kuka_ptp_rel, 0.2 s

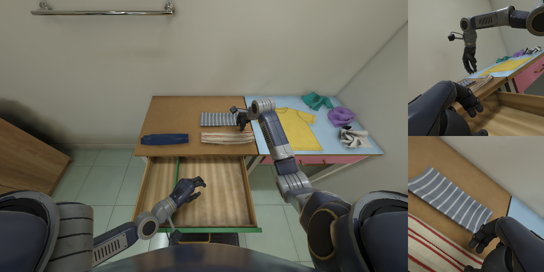R joints 27 39 -40 80 21 -81 14, 580 -198 868, -15 5 -99, 99 1 -15, 27, tips 15 26 124, 24 68 126, 6 68 125, -10 41 66, -21 39 59. L joints -66 -49 7 113 61 15 -32, 261 17 829, 29 -57 -77, -74 38 -55, 27, tips 15 -26 124, 24 -68 125, 6 -67 125, -10 -40 66, -21 -39 60. Torso joints 597. Base. Head 0 54. Camera 106 1 1448, 58 0 -82, 0 -100 0

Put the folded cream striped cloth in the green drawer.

R: PTP_REL {A1 0.61, A2 -0.34, A3 -0.01, A4 -0.31, A5 -0.44, A6 1.04, A7 -0.88}
R: GRIP(27.1)
L: PTP_REL {A1 10.57, A2 7.14, A3 3.88, A4 0.58, A5 0.50, A6 -16.82, A7 -5.67}
